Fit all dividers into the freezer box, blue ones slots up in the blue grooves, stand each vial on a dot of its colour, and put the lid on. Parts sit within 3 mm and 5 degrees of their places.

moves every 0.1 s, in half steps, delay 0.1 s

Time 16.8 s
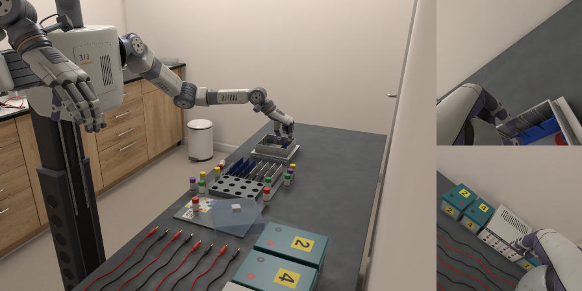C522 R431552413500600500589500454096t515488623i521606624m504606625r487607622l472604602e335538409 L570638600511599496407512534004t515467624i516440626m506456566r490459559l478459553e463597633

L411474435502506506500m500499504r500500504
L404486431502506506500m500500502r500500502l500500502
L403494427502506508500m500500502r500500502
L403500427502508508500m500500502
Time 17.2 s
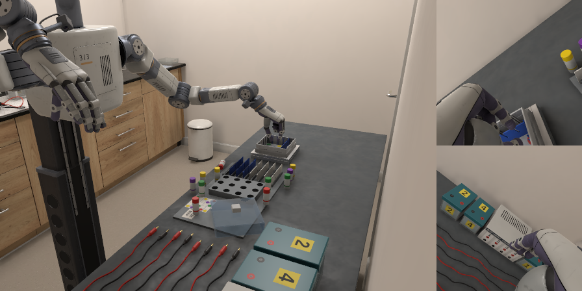C522 R431552413500600500589500454096t515488623i521606624m504606625r487607622l472604602e335538409 L556633590509600497408509537005t515468624i516439626m506456571r490459564l478460556e457599637

L403500427504508507500m500500502r500500502l500500502
L401502426504508505500e466526491
L401502426502506506500
L405504429502506506500
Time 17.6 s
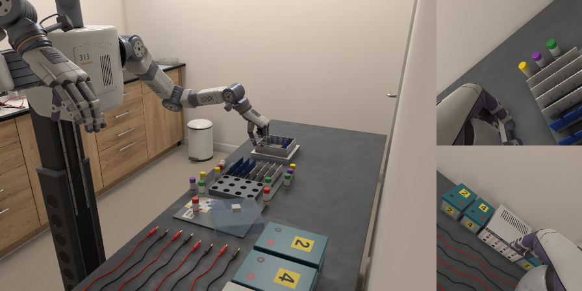C522 R431552413500600500589500454096t515488623i521606624m504606625r487607622l472604602e335538409 L537633576505600499409505542005t515468624i516439626m506457574r490459566l478460559e450602638

L413508435502506508500
L427512446502506506500l501501501
L448516463501504504500
L469518478
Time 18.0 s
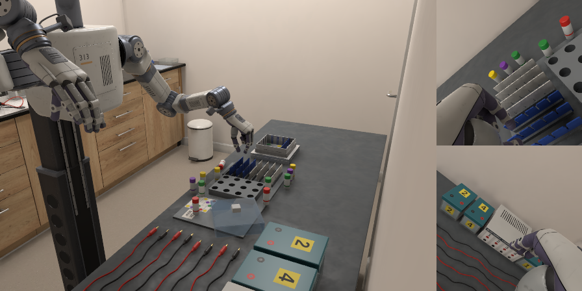C522 R431552413500600500589500454096t515488623i521606624m504606625r487607622l472604602e335538409 L521634563501600500411501545005t515468624i516439626m506457574r490459566l478461559e445607634

L487512489
hold
hold
hold
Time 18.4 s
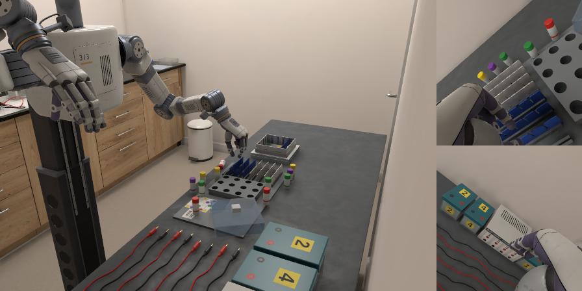C522 R431552413500600500589500454096t515488623i521606624m504606625r487607622l472604602e335538409 L516637560501600500411501546005t515468624i516439626m506457574r490459566l479461560e443609633

L502526501
L502548501t499495500i500506500
L501552502501502502500
L500532500t500495500i501506500
L500514500t500495500i501506499
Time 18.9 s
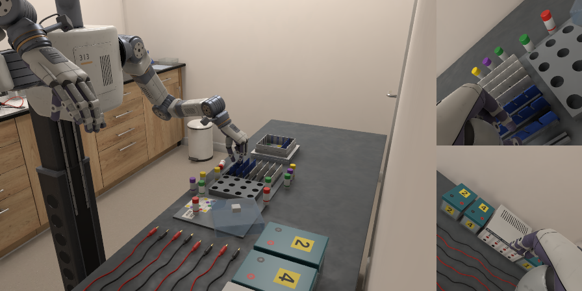C522 R431552413500600500589500454096t515488623i521606624m504606625r487607622l472604602e335538409 L517643560500600500411500546000t515464624i516443626m506457574r490459566l479461560e441610633

Lt500496500
Lt500495500
L500496500t500497499i500503499l500500499
L500480500t501493497i501507497m500500498r500500497l500499498
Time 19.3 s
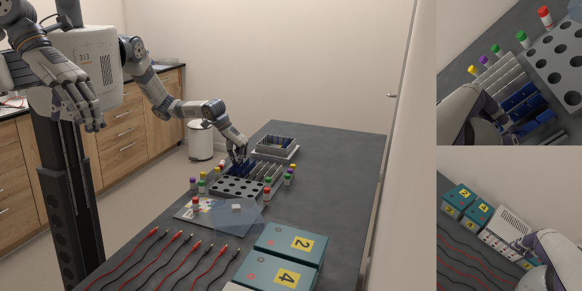C522 R431552413500600500589500454096t515488623i521606624m504606625r487607622l472604602e335538409 L517645560500600500412500547000t515461625i517447626m506457574r490459566l479461560e441610633

L502458501t501492497i501509497m500500497l501500497
L513428511i502509497m500500497r500500497l501500497
L528410525501498498500t501492497m500500497r500500497l501500497
L553420548501496496500m500500497r500500497
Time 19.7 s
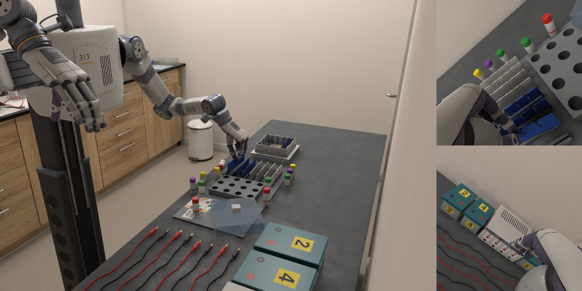C522 R431552413500600500589500454096t515488623i521606624m504606625r487607622l472604602e335538409 L517638561500600500412500547000t515460624i517448625m506457571r490459564l479461557e443609633

L574444566500494494500m500500497r500500497l500500498
L590472579500492494500m500500497r500500497l500500498
L596488583500492494500
L596498585502492491500m500500497r500499497l500499498
